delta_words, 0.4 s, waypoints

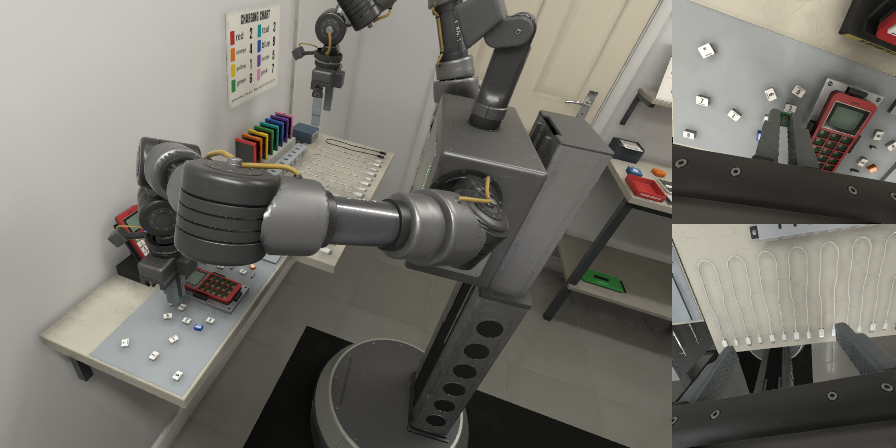R 12 369 992, 0 100 0, 23 0 97, 110. L -235 591 518, 0 100 0, 25 0 97, 11. Base. Camera 645, 8 59 80, 99 -14 0

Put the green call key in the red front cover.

R right 0 L right 20 away 29 ccw 50 close 3 B500500500
